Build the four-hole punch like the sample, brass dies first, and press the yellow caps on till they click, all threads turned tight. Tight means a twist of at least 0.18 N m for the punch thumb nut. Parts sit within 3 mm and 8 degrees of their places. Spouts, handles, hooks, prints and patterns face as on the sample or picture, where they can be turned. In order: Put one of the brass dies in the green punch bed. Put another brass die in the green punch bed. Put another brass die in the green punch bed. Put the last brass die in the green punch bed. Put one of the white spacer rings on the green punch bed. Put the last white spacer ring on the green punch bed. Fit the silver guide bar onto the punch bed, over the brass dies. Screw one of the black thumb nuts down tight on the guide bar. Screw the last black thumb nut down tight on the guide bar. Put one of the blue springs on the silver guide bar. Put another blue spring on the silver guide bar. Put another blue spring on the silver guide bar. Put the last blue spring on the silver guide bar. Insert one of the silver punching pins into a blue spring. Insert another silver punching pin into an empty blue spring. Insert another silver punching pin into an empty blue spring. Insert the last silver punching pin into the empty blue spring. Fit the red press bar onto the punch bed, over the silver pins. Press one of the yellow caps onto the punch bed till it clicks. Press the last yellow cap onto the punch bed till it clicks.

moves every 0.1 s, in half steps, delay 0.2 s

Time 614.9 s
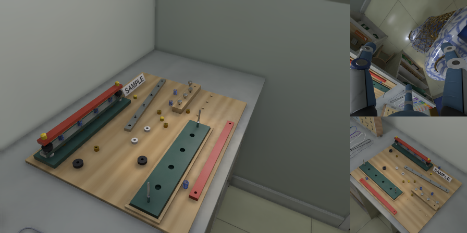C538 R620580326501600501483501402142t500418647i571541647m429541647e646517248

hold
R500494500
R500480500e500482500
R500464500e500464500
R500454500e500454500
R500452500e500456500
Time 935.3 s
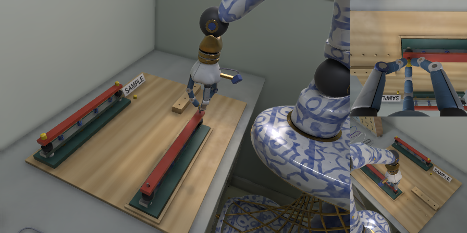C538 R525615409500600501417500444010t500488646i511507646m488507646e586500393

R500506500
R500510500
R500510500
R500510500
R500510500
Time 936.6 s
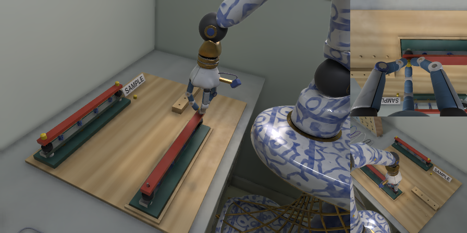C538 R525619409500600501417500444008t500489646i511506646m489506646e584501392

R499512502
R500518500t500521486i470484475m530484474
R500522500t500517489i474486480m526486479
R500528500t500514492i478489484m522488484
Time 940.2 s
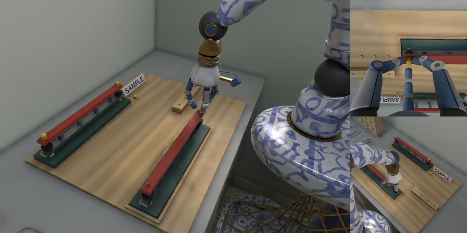C538 R525615409500600501417500444022t500481646i516509647m483509647e586500393

R419502566501446498500
R415512570500440500500
R418516569499436502500
R416520569499434502500
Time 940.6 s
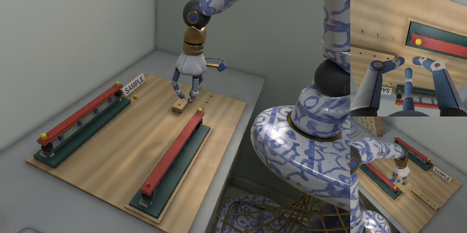C538 R511614421501600501440501420022t500481646i516509646m483509647e574505396

R416524569499436502500
R416524569501436503500
R418526569501434503500e435562546
R419528567501434503500
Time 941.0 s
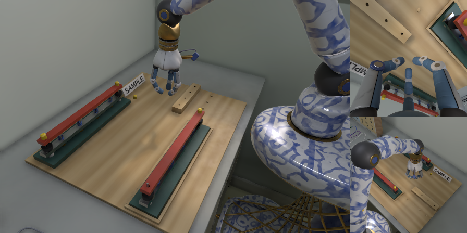C538 R494619435501600500483500402022t500481646i516509646m483509647e558516405

R422530564501438503500
R425530561501442503500
R435528552499448502500
R447528544499456502500
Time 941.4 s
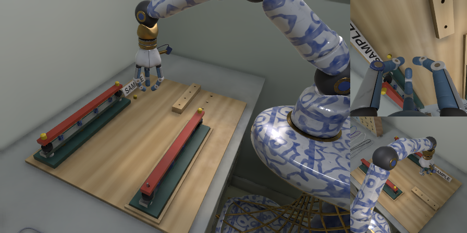C538 R477625448501600500527500404022t500481646i516509646m483509647e546531416

R463524531501472503500
R478520517501486503500
R489512506
hold
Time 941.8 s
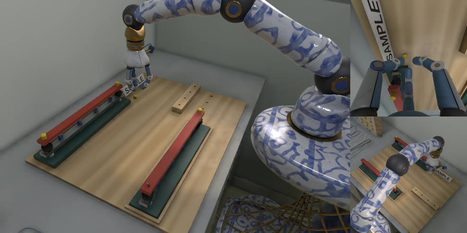C538 R469630455501600500548500412022t500481646i516509646m483509647e541544423

hold
hold
hold
hold
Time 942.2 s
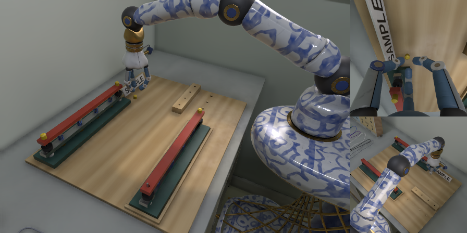C538 R469631455500600500548500412022t500481646i516509646m483509647e540545423

hold
R500512500
R497524501
R497536501
R497538501
R500532500
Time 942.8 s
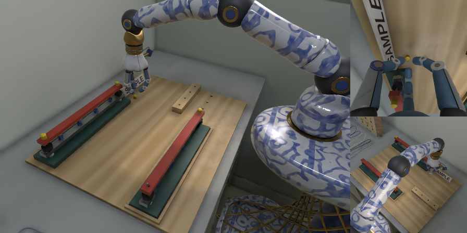C538 R468635455501600500548500412022t500481646i516509646m483509647e539547424

R500524500
R500512500
hold
hold
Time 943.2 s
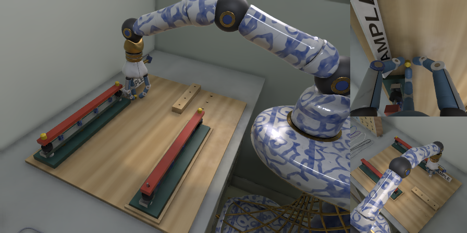C538 R468640455501600500548500412021t500481646i516509646m483509647e538550424

Rt500502500i498499500m502499500
R500498500t500504500i496498500m504498500
Rt500504500i496497500m504498500
Rt500504500i496497500m504498500
Rt500504500i496497500m504497500
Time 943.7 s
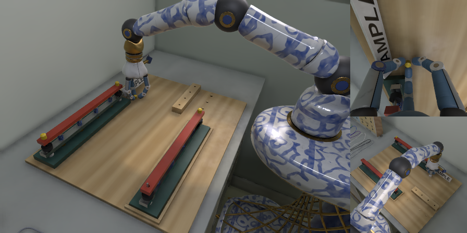C538 R468640455500600500548500412015t500485646i513508647m486508647e539549424

Rt500499500i496498500m500499500
Rt500502499i498499498m503498498
Rt500505497i494497496m507496496
Rt500505498i496498497m506497497
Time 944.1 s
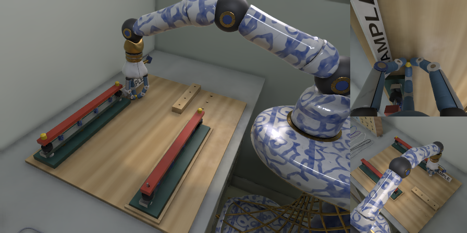C538 R468640455500600500548500412012t500485647i511506647m487507647e539549424

hold
R501486498
R501464496
R505446476500510500500
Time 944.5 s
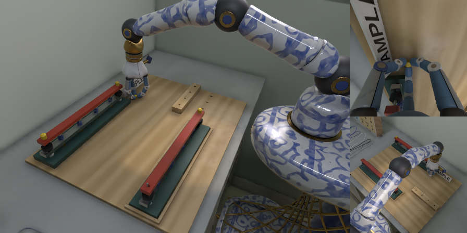C538 R468639455500600500548500412010t500486646i511506646m488507647e539549424

R510438446500524500500
R514440418500534500500
R518452402500538500500e521436429
R518464398501540498500t500505498i495497498m506496497
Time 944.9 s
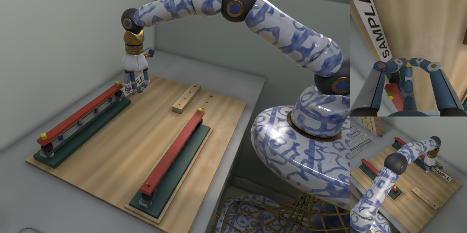C538 R470627445500600500535501406010t500486646i511506646m488507647e542538417

R517470393499540497500m507496497
R517474393498538499500i494496497m507495496
R518478391500538500500
R519480389501538498500
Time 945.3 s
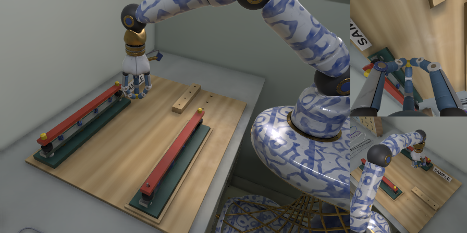C538 R474621424500600501507501400010t500487646i511506646m488507647e547527403

R518482391499538497500i494497497
R519484394498538499500
R520488392500540500500e524484438
R521488390500540500500e522490438
